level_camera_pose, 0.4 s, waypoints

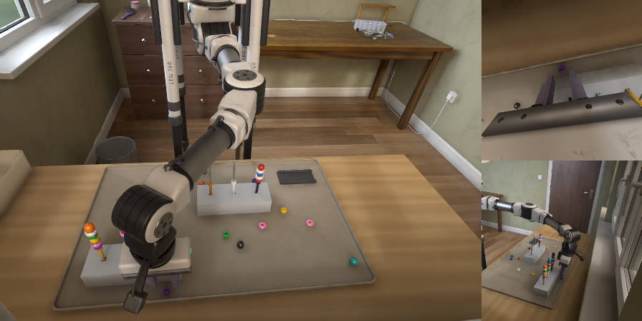R -121 534 277, -1 100 9, -99 0 -13, 29. Base. Camera 1366, 3 63 77, 100 -5 0
R470633319499600509401500487029 B500500500

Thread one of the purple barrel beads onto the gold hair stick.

R470641319499600509401500487029
